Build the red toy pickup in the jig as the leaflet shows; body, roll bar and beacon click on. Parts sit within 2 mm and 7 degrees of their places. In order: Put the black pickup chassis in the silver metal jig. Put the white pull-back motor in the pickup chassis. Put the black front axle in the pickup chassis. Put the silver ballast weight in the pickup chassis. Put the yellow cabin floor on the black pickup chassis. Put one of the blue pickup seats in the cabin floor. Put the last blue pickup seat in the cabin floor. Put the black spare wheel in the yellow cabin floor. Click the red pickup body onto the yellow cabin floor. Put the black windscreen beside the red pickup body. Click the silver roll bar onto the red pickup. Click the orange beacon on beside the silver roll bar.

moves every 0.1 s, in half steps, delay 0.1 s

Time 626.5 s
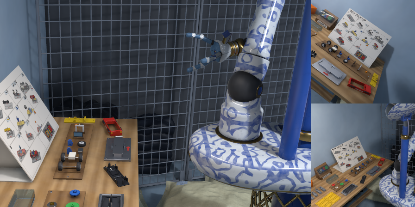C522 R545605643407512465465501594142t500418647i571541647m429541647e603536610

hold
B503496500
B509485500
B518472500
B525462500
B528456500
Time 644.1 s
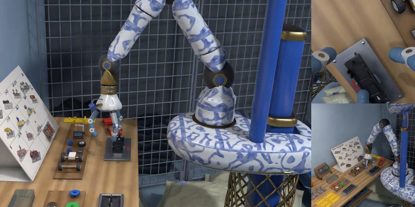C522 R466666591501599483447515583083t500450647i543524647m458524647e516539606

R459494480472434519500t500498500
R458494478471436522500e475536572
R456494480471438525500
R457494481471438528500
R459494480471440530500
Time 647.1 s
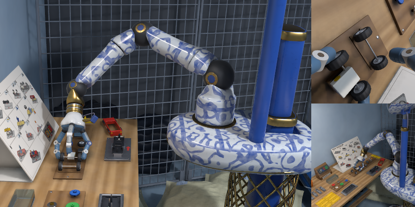C522 R436680576502570429415463462078t500452647i539522646m459525647e495585646

Rt500507499i495497499m508492499
Rt500512498i491495498m513490498
R500496500
R500486500t500515498i490494498m515487497
R502470499m514485496
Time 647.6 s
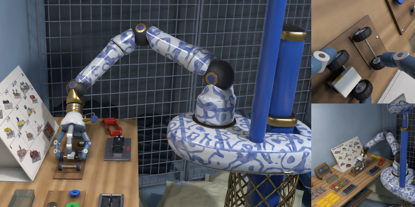C522 R436679576502570429415463462068t500453647i528516645m462527647e495585646

R504446502t500514498i496498499m513483496
R512430505
R547438521502498499500
R586460539m512482497
R608480549
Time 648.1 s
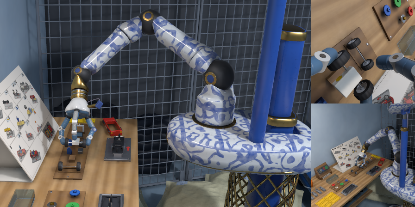C522 R443666579502571430415464461064t500454647i524514644m463527647e501574647

R614494553500498497500m511481496
R612506551e574472547
R607514548e569482543
R582528537500496497500e544498533
R552538524
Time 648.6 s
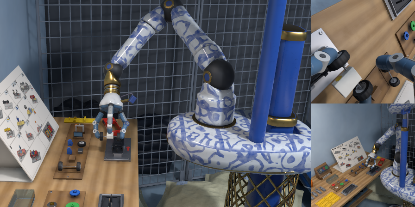C522 R471666592502571430415464461064t500454647i524514644m461526647e521564659

R525542510
R508536503
R501522502502500499500m511481496
R498508501
hold
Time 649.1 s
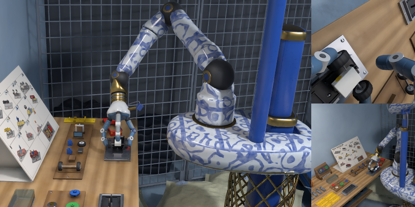C522 R476674594504571430415465460064t500454647i524514644m461526647e522568663

hold
hold
hold
R500500497
hold
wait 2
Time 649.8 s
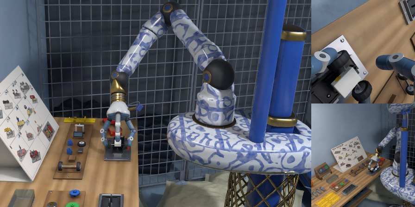C522 R476674593504571430415466460065t500454647i524514644m460526647e522568663

R500500500501502502500
R502504499503504500500
R502506499503506500500
R502506499504504502500
R500504500
R500504500
